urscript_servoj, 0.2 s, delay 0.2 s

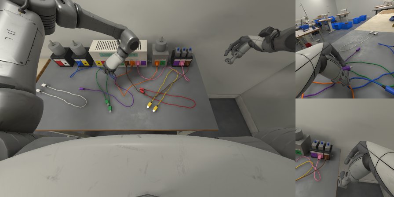R joints 106 107 -115 116 -95 35 -124, 530 -393 1048, 9 33 -94, 96 -27 0, 13, tips 16 30 122, 18 71 123, 7 47 80, -11 44 71. L joints 95 36 -114 78 -77 103 24, 567 241 916, 16 39 -91, 81 -57 -11, 2, tips 17 -37 122, 19 -63 123, 7 -48 68, -11 -47 61. Torso joints 711. Base. Head 0 62. Camera 120 -2 1390, 47 0 -88, 0 -100 0
servoj([1.8566, 1.8741, -2.0115, 2.0317, -1.6535, 0.6127, -2.1712]) # right
rq_move(223) # right
set_thumb([0.016, 0.030, 0.122]) # right
set_index([0.018, 0.071, 0.123]) # right
set_middle([0.007, 0.047, 0.080]) # right
set_ring([-0.011, 0.044, 0.071]) # right
servoj([1.6624, 0.6331, -1.9980, 1.3587, -1.3368, 1.8028, 0.4158]) # left
rq_move(249) # left
set_thumb([0.017, -0.037, 0.122]) # left
set_index([0.019, -0.063, 0.123]) # left
set_middle([0.007, -0.048, 0.068]) # left
set_ring([-0.011, -0.047, 0.061]) # left
set_torso([0.711])
set_base([0.000, 0.000, 0.0000])
set_head([-0.0010, 1.0810])

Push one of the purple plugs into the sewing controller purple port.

servoj([1.8586, 1.8739, -2.0099, 2.0333, -1.6541, 0.6157, -2.1687]) # right
rq_move(224) # right
set_index([0.017, 0.071, 0.123]) # right
servoj([1.7511, 0.3594, -2.0263, 1.2811, -1.4337, 1.7973, 0.2000]) # left
rq_move(255) # left
set_thumb([0.019, -0.049, 0.118]) # left
set_index([0.021, -0.052, 0.118]) # left
set_middle([0.007, -0.048, 0.067]) # left
set_base([0.000, 0.000, -0.0005])
